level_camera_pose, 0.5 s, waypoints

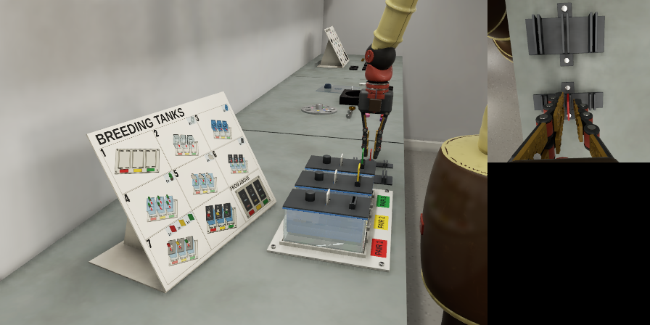R 378 431 1281, -1 100 0, -95 0 31, 16. Base. Camera 479, 0 34 94, 100 1 0
R594608570499600500405500531016 B500500500

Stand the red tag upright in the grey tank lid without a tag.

R595608570499600500405500531000
